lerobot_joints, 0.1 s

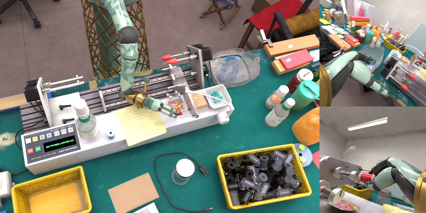R joints 90 36 -20 63 -28 85 62, 515 -427 187, 88 28 -39, 48 -44 76, 20, tips 13 23 105, 17 56 105, 3 56 105. L joints 141 65 46 139 71 28 -54, 365 65 297, 0 -86 -51, -95 -16 26, 81, tips 13 10 103, 18 -89 104, 3 -89 105. Torso joints 678. Camera 634 -927 1212, -15 43 -89, 87 48 8
{"right_j1.pos": 90.4, "right_j2.pos": 35.6, "right_j3.pos": -20.1, "right_j4.pos": 63.1, "right_j5.pos": -27.5, "right_j6.pos": 84.7, "right_j7.pos": 61.9, "right_grip.pos": 25, "right_thumb_x.pos": 13.1, "right_thumb_y.pos": 23.1, "right_thumb_z.pos": 104.5, "right_index_x.pos": 17.5, "right_index_y.pos": 55.6, "right_index_z.pos": 105.4, "right_middle_x.pos": 3.0, "right_middle_y.pos": 55.6, "right_middle_z.pos": 105.1, "left_j1.pos": 140.5, "left_j2.pos": 64.5, "left_j3.pos": 45.9, "left_j4.pos": 138.9, "left_j5.pos": 70.7, "left_j6.pos": 28.2, "left_j7.pos": -54.4, "left_grip.pos": 100, "left_thumb_x.pos": 12.7, "left_thumb_y.pos": 10.3, "left_thumb_z.pos": 103.3, "left_index_x.pos": 17.8, "left_index_y.pos": -89.0, "left_index_z.pos": 104.3, "left_middle_x.pos": 3.4, "left_middle_y.pos": -89.5, "left_middle_z.pos": 105.3, "t1.pos": 677.8}

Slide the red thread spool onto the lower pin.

{"right_j1.pos": 90.6, "right_j2.pos": 35.0, "right_j3.pos": -19.8, "right_j4.pos": 63.3, "right_j5.pos": -27.2, "right_j6.pos": 84.2, "right_j7.pos": 61.5, "right_grip.pos": 6, "right_thumb_x.pos": 14.2, "right_thumb_y.pos": 39.1, "right_thumb_z.pos": 99.5, "right_index_x.pos": 17.3, "right_index_y.pos": 44.0, "right_index_z.pos": 101.5, "right_middle_x.pos": 3.4, "right_middle_y.pos": 50.5, "right_middle_z.pos": 103.4, "left_j1.pos": 140.5, "left_j2.pos": 64.5, "left_j3.pos": 45.9, "left_j4.pos": 138.9, "left_j5.pos": 70.7, "left_j6.pos": 28.2, "left_j7.pos": -54.4, "left_grip.pos": 100, "left_thumb_x.pos": 12.7, "left_thumb_y.pos": 10.3, "left_thumb_z.pos": 103.3, "left_index_x.pos": 17.8, "left_index_y.pos": -89.0, "left_index_z.pos": 104.3, "left_middle_x.pos": 3.4, "left_middle_y.pos": -89.5, "left_middle_z.pos": 105.3, "t1.pos": 677.8}
